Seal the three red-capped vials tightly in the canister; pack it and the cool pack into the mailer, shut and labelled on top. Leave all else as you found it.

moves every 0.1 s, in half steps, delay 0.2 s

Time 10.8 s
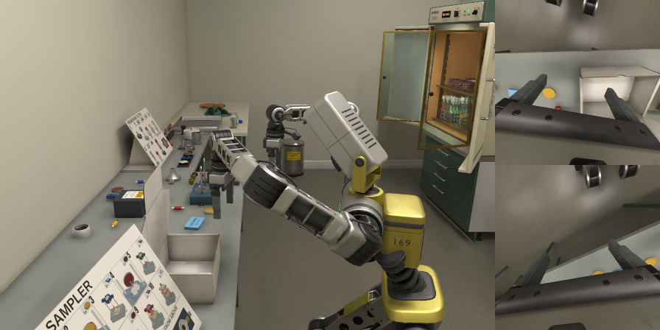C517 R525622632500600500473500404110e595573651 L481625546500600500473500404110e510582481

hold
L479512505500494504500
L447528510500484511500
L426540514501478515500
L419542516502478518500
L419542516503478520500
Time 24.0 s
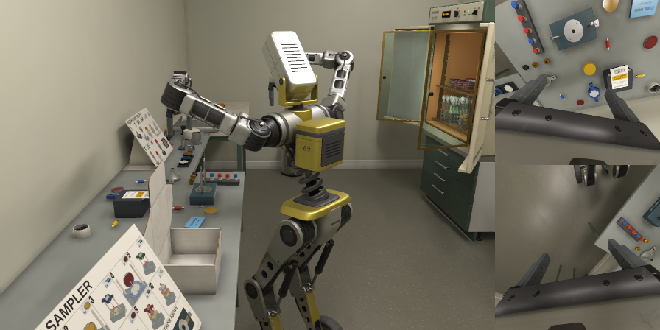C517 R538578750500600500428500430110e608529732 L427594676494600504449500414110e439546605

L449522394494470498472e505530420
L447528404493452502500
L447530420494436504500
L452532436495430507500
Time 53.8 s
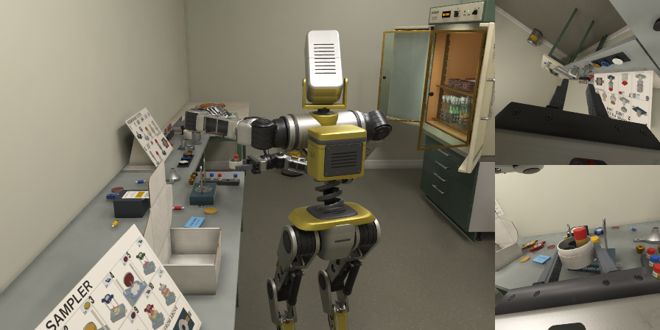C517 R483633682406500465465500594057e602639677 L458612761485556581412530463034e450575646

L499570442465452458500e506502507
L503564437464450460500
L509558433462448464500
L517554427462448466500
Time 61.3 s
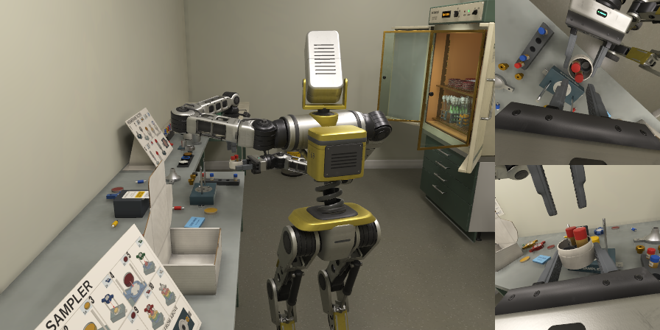C517 R483633682406500465465500594057e602639677 L482613683500600500543500410034e441569624

L435512574500568500500
L436534572500570500500
L438552571502568501500
L439564569502566501500
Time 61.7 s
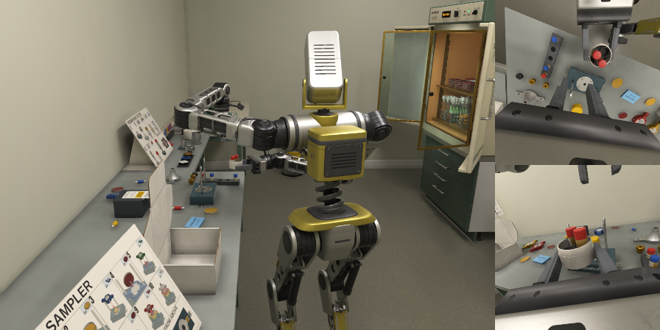C517 R483633682406500465465500594057e602639677 L470608696500600500504500400034e443567630

L442574568501564503500
L446582563501558503500
L452588557502552501500e523532545
L456594552502548501500e528532549
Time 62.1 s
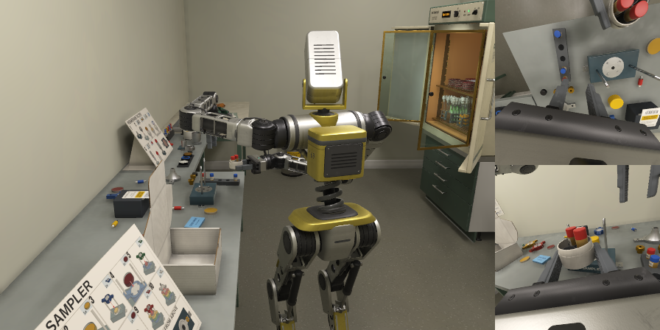C517 R483633682406500465465500594057e602639677 L457621711501600500456500410034e447572640

L460600547502544501500
L470580533501532503500
L485540516501516503500
hold
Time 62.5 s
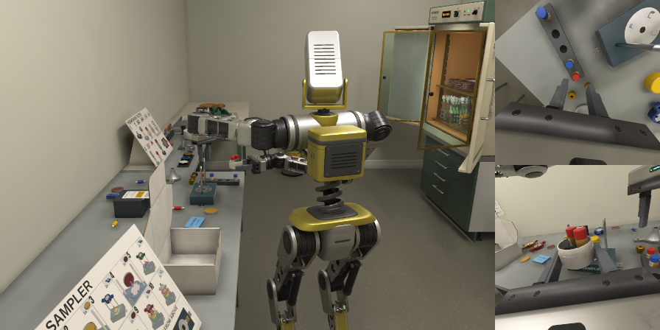C517 R483633682406500465465500594057e602639677 L448640722501600500427500432034e453580650

hold
hold
L500528500500500500500
L499552502
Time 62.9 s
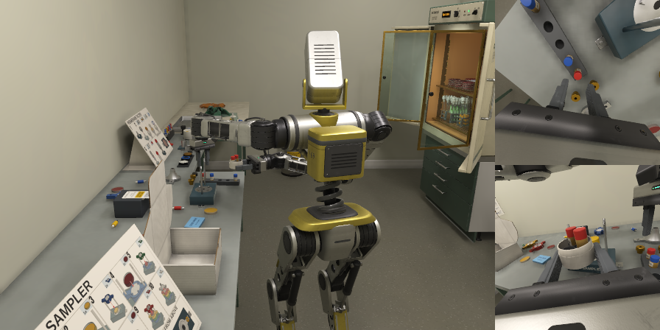C517 R483633682406500465465500594057e602639677 L446645724500600500422500437034e455583652

L499554502
L500538500
L501526498
L500520500
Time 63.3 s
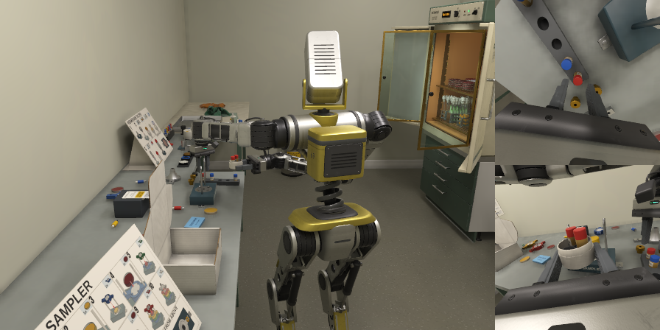C517 R483633683406500465465500594057e602639677 L446653724500600500422500437034e456587653

hold
hold
hold
L500500500500500500480
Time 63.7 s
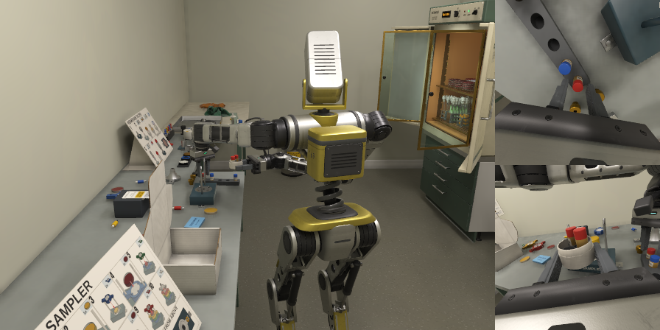C517 R483633682406500465465500594057e602639677 L446658724500600500422500437034e457589654

hold
hold
hold
hold
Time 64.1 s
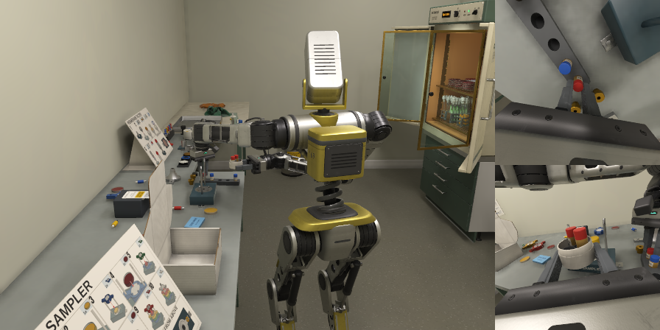C517 R483633682406500465465500594057e602639677 L446658724500600500422500437017e457589654

hold
L500480500
L500456500
L500430500500502500500
L506412496500508500500e487454489
L517402485500528500500e481450478
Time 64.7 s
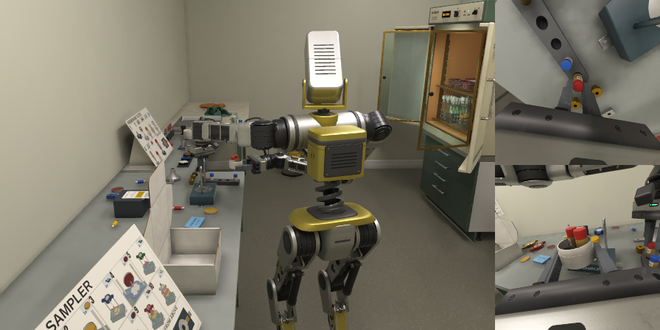C517 R483633682406500465465500594057e602639677 L446652724500600500422500437017e456587653

L528402472498552499500e478450468
L535412464498566499500
L539420461498572499500
L539430461500574500500
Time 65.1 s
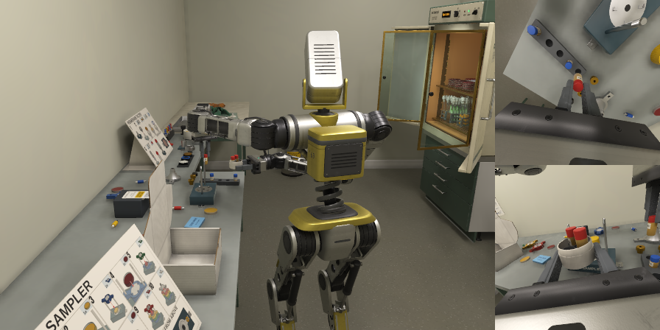C517 R483633682406500465465500594057e602639677 L450631720500600500408500460017e452577649

L539438461500574500500
L540446462498572499500
L540450462498572499500
L540456462498574499500e492482477
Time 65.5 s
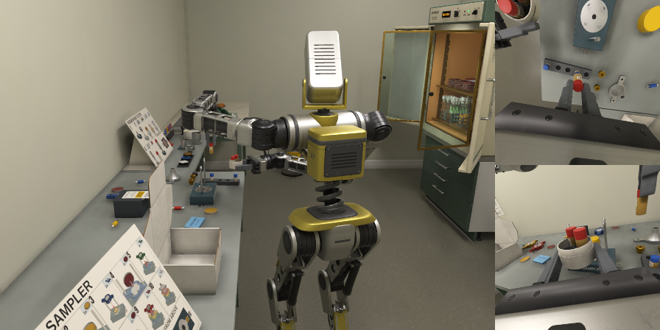C517 R483633682406500465465500594057e602639677 L458616711499600501401499514017e448571641

L540462462498574499500e493480478
L539466461498572499500e494488483
L539466461500572500500e494492483
L539470461501574498500
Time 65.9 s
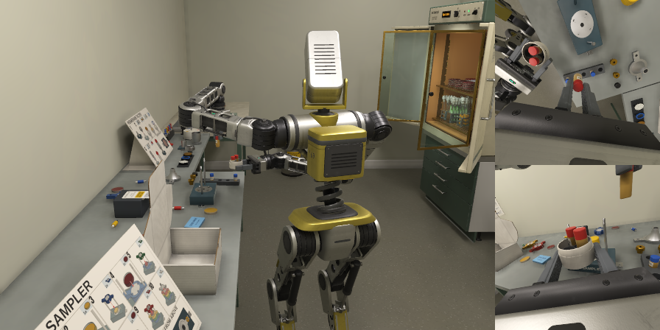C517 R483633682406500465465500594057e602639677 L467607703499600500423500564017e446567636

L540474462498574499500
L540480462498572499500
L540486462500572500500
L539494461500574500500
